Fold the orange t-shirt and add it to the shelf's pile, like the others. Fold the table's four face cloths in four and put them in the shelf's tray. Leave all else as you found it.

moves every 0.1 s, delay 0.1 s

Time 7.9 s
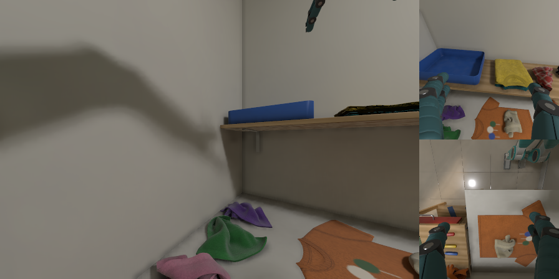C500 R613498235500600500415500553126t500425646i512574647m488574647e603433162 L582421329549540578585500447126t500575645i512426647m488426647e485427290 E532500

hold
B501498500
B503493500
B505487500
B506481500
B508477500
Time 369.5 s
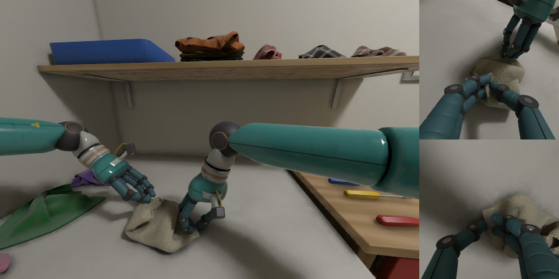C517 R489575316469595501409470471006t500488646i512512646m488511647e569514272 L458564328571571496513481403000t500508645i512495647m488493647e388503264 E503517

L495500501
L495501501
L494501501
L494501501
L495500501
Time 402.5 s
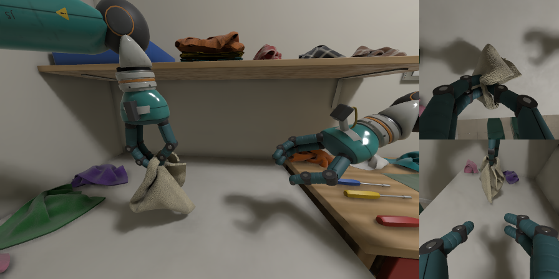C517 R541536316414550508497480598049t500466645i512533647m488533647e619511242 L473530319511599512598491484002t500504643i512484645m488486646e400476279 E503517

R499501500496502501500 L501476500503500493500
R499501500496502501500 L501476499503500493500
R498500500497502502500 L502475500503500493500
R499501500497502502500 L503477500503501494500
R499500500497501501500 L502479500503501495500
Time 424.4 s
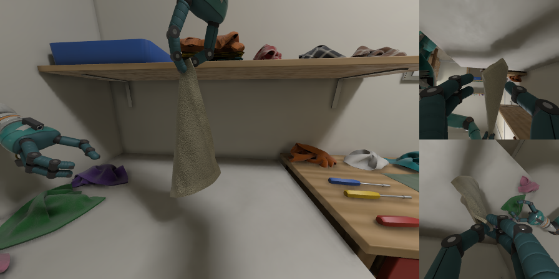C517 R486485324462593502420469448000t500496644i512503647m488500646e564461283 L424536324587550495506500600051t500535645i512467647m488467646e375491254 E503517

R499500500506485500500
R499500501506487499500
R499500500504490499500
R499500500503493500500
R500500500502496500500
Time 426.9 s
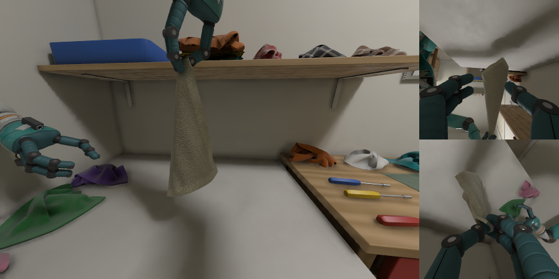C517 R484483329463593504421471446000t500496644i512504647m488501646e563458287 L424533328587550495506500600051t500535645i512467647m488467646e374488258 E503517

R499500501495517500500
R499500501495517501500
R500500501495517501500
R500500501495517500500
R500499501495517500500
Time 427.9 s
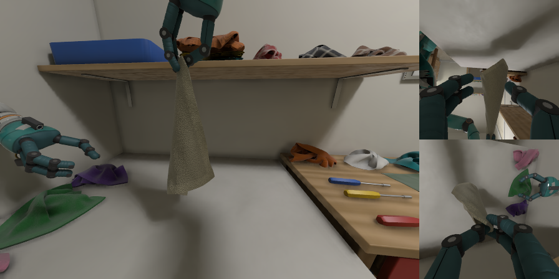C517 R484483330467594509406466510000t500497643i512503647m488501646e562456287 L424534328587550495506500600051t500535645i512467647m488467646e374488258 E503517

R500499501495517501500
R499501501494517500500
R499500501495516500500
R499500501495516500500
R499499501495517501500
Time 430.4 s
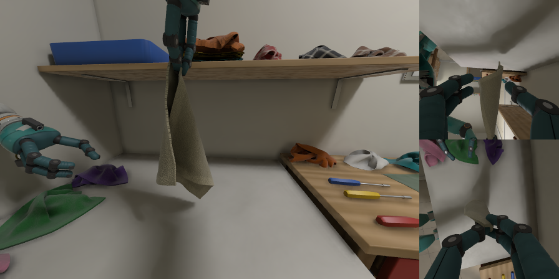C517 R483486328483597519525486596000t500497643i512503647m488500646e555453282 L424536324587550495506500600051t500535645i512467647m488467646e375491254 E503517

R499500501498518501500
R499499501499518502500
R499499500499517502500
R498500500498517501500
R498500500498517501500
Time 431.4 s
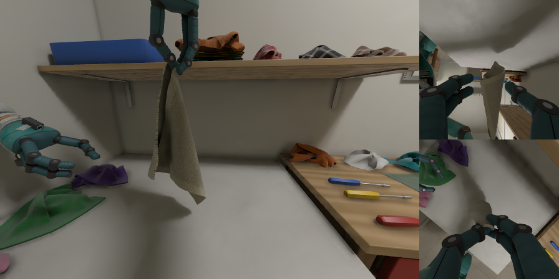C517 R482485329492597521580493560000t500497643i512503647m488501646e549451281 L424536324587550495506500600051t500535645i512467647m488467646e375490254 E503517

R498499500498518501500e492494498
R498499501498518501500
R498500501499517501500
R499500500499517501500
R499500500499518501500
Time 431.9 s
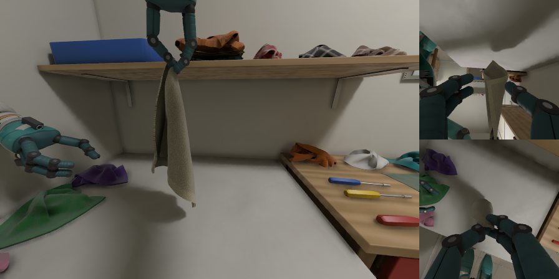C517 R480483333497598520595497531000t500497643i512503647m488501646e544447284 L424533328587550495506500600051t500535645i512467647m488467646e374488258 E503517

R499500501498517502500
R498500501498516502500
R498500501499515501500
R499499500500512500500
R499499500500509500500
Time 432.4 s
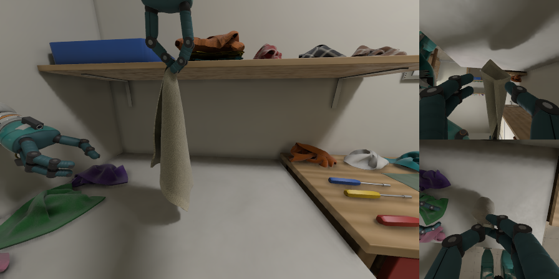C517 R479483333501598518600499501000t500497643i512503647m488501646e539447283 L424533328587550495506500600051t500535645i512467647m488467646e374488258 E503517

hold
hold
hold
hold
hold
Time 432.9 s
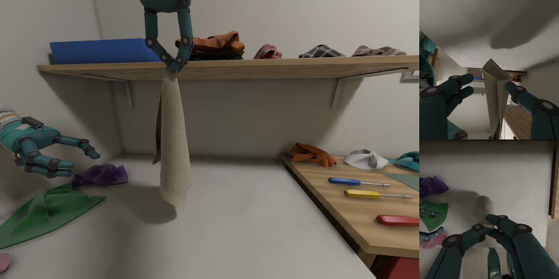C517 R479483333502598518600499495000t500497643i512503647m488501646e539446283 L424533328587550495506500600051t500535645i512467647m488467646e374488258 E503517

hold
hold
hold
hold
hold
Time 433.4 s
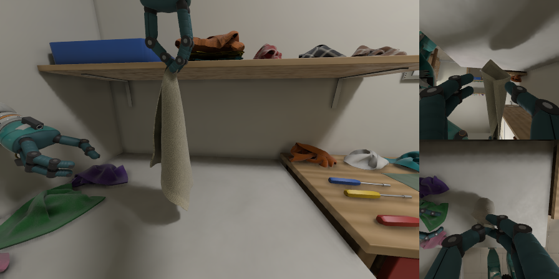C517 R479483333502598518600499495000t500497643i512503647m488501646e539446283 L424533328587550495506500600051t500535645i512467647m488467646e374488258 E503517

hold
hold
hold
hold
hold
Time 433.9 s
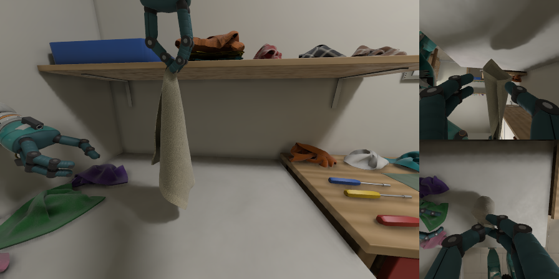C517 R479483333502598518600499495000t500497643i512503647m488501647e539446283 L424533328587550495506500600051t500535645i512467647m488467646e374488258 E503517

hold
hold
hold
hold
hold
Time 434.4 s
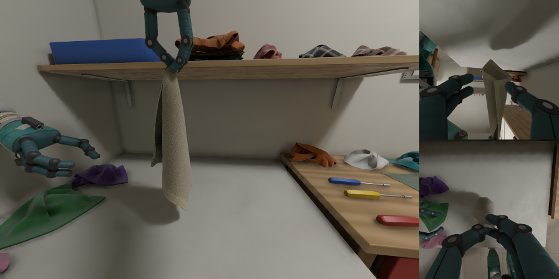C517 R479483333502598518600499495000t500497643i512503647m488501647e539446283 L424533328587550495506500600051t500535645i512467647m488467646e374488258 E503517

hold
hold
hold
hold
hold
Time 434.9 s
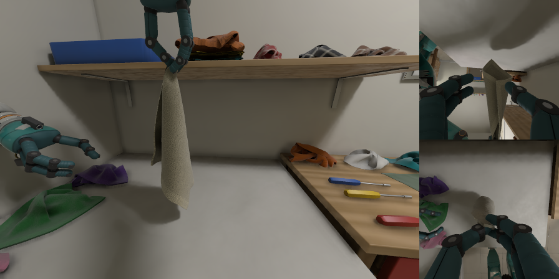C517 R479483333502598518600499495000t500497643i512503646m488501647e539447283 L424533328587550495506500600051t500535645i512467647m488467646e374488258 E503517

hold
R500500500
Ri500474484
hold
hold
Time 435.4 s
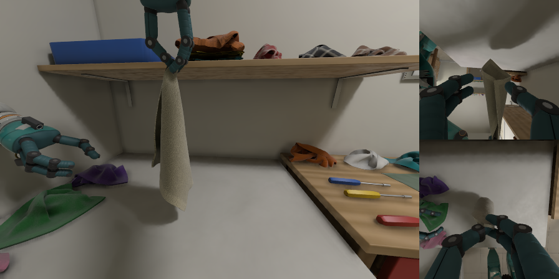C517 R479483333502598518600499495000t500497643i512503646m488501646e539447283 L424533328587550495506500600051t500535645i512467647m488467646e374488258 E503517

hold
hold
hold
hold
hold
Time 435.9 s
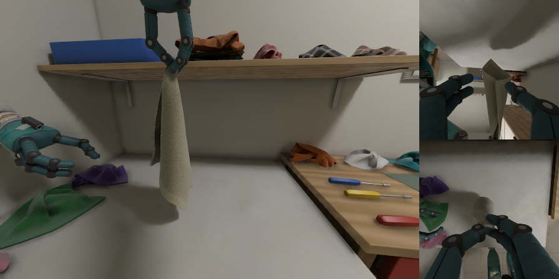C517 R479483333502598518600499495000t500497643i512503647m488501646e539447283 L424533328587550495506500600051t500535645i512467647m488467646e374488258 E503517

hold
hold
L502500498500497500500t500494500i500507500m500506500
L503500495500494499500t500488500i500512500m500511500
L505500491501491498500m500511500
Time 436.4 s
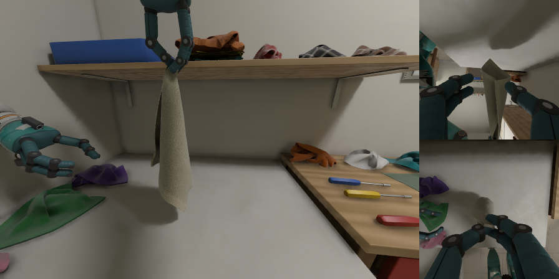C517 R479483333502598518600499495000t500497643i512503647m488501646e539447283 L424533328587550498503500600046t500532645i512469647m488469646e372488255 E503517

L507500489501488498500t500496499i500503499m500503500
L508500489500487498500t500485495i500511496m500511497
L510500489500486497500t500498500i500502500m500501500
L511500490501486497500t500489497i500509498m500509498
L512500491501486497500t500505503i500497502m500498502
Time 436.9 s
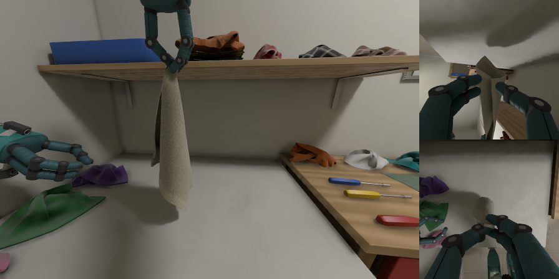C517 R479483333502598518600499495000t500497643i512503647m488501646e539447283 L429534323587546519479500598020t500518643i512481645m488480645e364483241 E503517

L513500494501485497500t500504502
L513501495501485497500i500496502
L514501496501486497500
L514500498501486498500
L515501499501486498500
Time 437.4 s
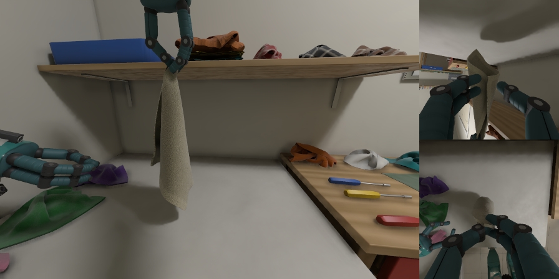C517 R479483333502598518600499495000t500497643i512503647m488501646e539447283 L436533320581541542454500589025t500522645i512479647m488479647e360480232 E503517

L516501500502486498500
L518501501502486498500
L519502502502485498500
L520502503502485498500
L520502504502486498500
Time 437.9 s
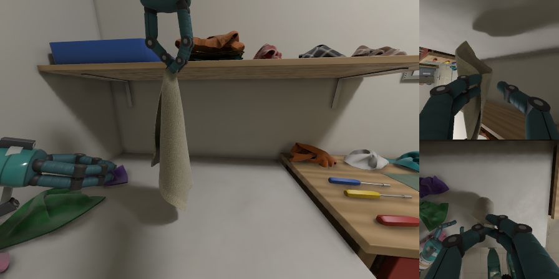C517 R479483333502598518600499495000t500497643i512503647m488501646e539447283 L446534321568536564431500573026t500522645i512479647m488479647e361485232 E503517

L519502505502487498500
L518502505502488498500
L515501504501490499500
L511501503501493499500
L506500502501496500500
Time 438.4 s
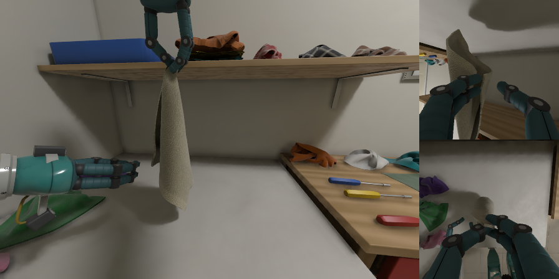C517 R479483333502598518600499495000t500497643i512503647m488501646e539446283 L455534324553532579417500556026t500522645i512479647m488479647e365495238 E503517

hold
hold
hold
L502501502
L505501503
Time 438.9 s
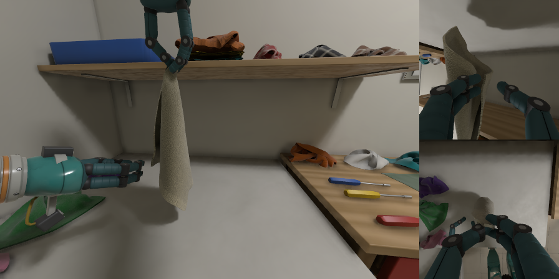C517 R479483333502598518600499495000t500497643i512503647m488501646e539447283 L456535324551531580416500554026t500522645i512479647m488479647e366496239 E503517

L508501504
L510501505
L509501507
L506501508500501500500
L503501508
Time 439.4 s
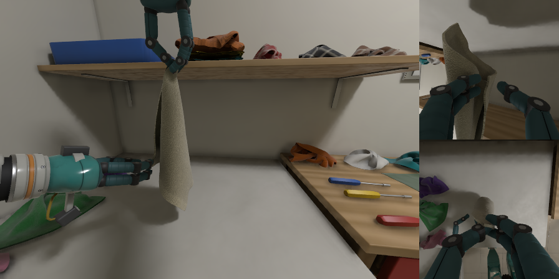C517 R479483333502598518600499495000t500497643i512503647m488501646e539447283 L460535328552531580416500554026t500522645i512479647m488479647e368498243 E503517

R500500500 L502501509
L501501511
L500501511
L500501509
L501501506
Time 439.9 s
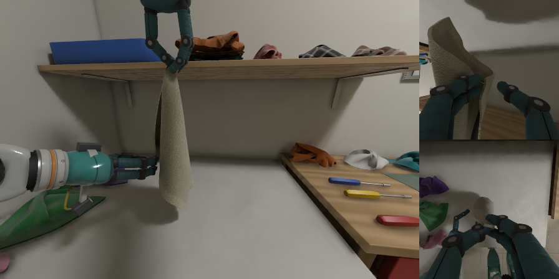C517 R479483333502598518600499495000t500497643i512503647m488501646e539447283 L461536333552531580416500555026t500522645i512479647m488479647e370499247 E503517

hold
hold
hold
hold
hold
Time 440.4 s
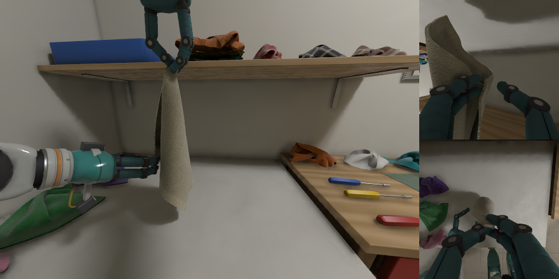C517 R479483333502598518600499495000t500497643i512503647m488501646e539447283 L461536334552531580416500555026t500522645i512479647m488479647e370499247 E503517

hold
Lt500495500i500506500m500506500
hold
Lt500495500
Lt500495500i500506500m500506500
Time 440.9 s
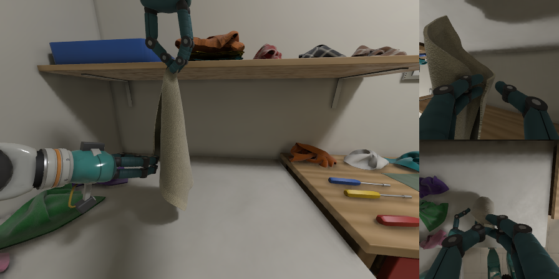C517 R479483333502598518600499495000t500497643i512503647m488501646e539447283 L461536334552531580416500555016t500517645i512484647m488484647e370499247 E503517

Lt500495500i500506500m500506500
Lt500495500i500506500m500506500
Lt500495500i500506500m500506500
Lt500495500i500506500m500506500
Lt500495500i500506500m500506500
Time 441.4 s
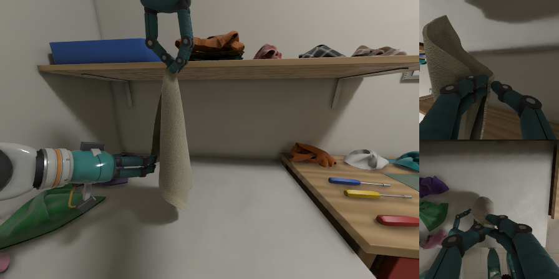C517 R479483333502598518600499495000t500497643i512503647m488501646e539447283 L461536334552531580416500555001t500510646i512492647m488492647e370499247 E503517

Lt500495500i500506500m500506500
Lt500494499i500507499m500507499
Lt500493499
Lt500487494i500511495m500511495
Lt500475486i500521489m500521489
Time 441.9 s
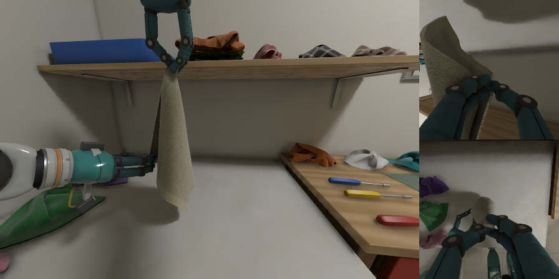C517 R479483333502598518600499495000t500497643i512503647m488501646e539447283 L461536334552531580416500555000t500508647i512495648m488495648e370499247 E503517

Lt500465476i500530482m500530482
Lt500466476
Li500525484
hold
hold
hold
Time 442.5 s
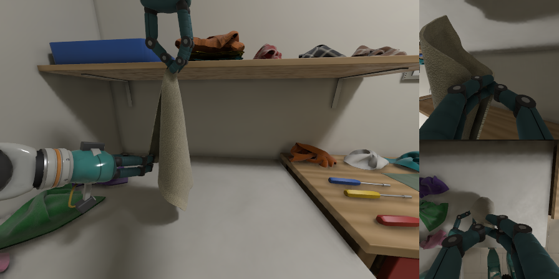C517 R479483333502598518600499495000t500497643i512503647m488501646e539447283 L461536334552531580416500555000t500505645i512499646m488497647e370499247 E503517

hold
hold
R500500500500498501500 L497498500499502501500
R501501499500495501500 L494495500497505502500
R502501498500491500500 L492492500496508504500
R502502498500487500500 L490490500495510505500
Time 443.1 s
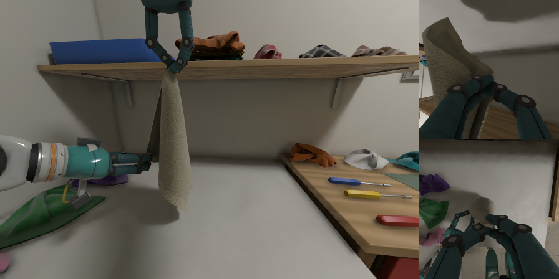C517 R480483333500598518600500503000t500497643i512503646m488501646e541447284 L459534333556536575420499560000t500504645i512499646m488497647e368491248 E503517

R502503498501486500500 L489488500494511505500
R503503498501486500500 L489488499494511505500
R502502498500487500500e510500501 L489489499495510505500t500469478
R502502498500489500500 L490490500496509505500
R502501498500490501500 L491490500496509504500
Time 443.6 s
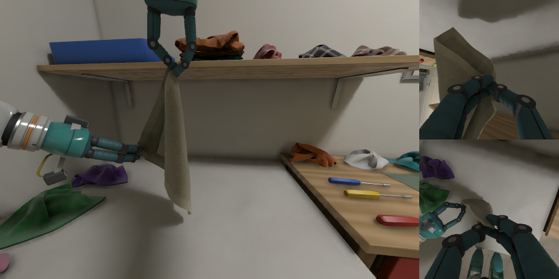C517 R481485332495598519596500527000t500497643i512503647m488501646e546448285 L454528333565548559433499575000t500504645i512499646m488497647e368466252 E503517

R501502498500490501500 L491491500496508504500
R502502498501490500500 L492491500496508504500
R502501498501490500500 L492492500496508504500
R501501499500492500500 L493493500496507504500
R500501499500495500500 L495496500497504503500
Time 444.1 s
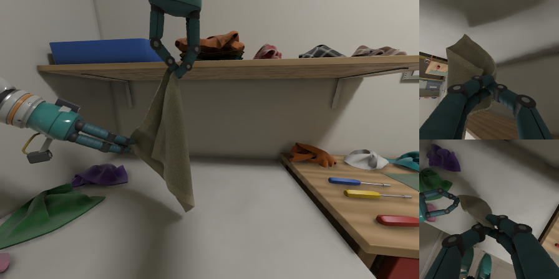C517 R482485331491598518590500544000t500497643i512503647m488501646e550450286 L449524332569556545445500584000t500504645i512499646m488498647e374448256 E503517

R500501500
hold
hold
hold
hold
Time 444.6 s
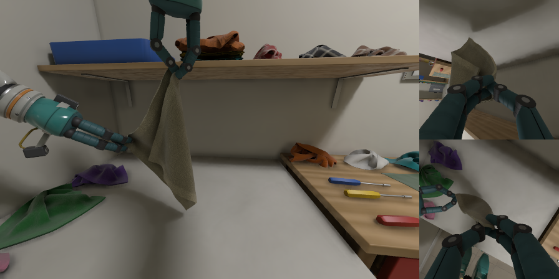C517 R482486331491598518589500545000t500497643i512503647m488501646e550450286 L449524332569557544446500584000t500504645i512499646m488498647e375446256 E503517

hold
hold
hold
hold
hold
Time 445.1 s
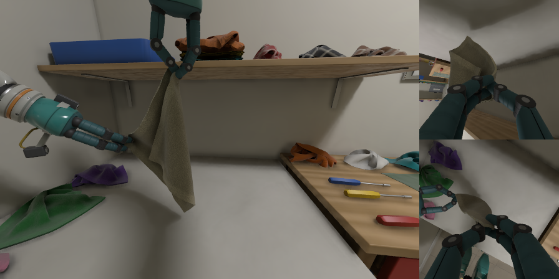C517 R482486331491598518589500545000t500497643i512503647m488501646e550450286 L449524332569557544446500584000t500504645i512499646m488498647e375446256 E503517

hold
hold
hold
hold
hold
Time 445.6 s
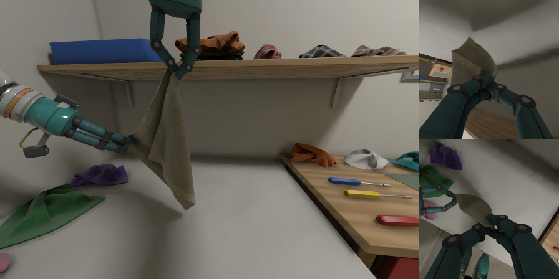C517 R482486331490598518589500545000t500497643i512503647m488501646e550450286 L449524332569557544446500584000t500504645i512499646m488498647e375446256 E503517

hold
hold
hold
hold
hold
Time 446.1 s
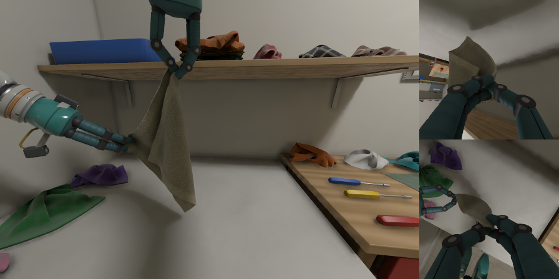C517 R482486331491598518589500545000t500497643i512503647m488501646e550450286 L449524332569557544446500584000t500504645i512499646m488498647e375446256 E503517

hold
hold
hold
hold
hold
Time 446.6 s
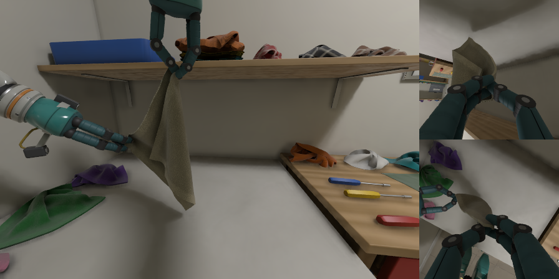C517 R482486331491598518589500545000t500497644i512503646m488500646e550450286 L449524332569557544446500584000t500504645i512499646m488498647e375446256 E503517

hold
hold
hold
hold
hold
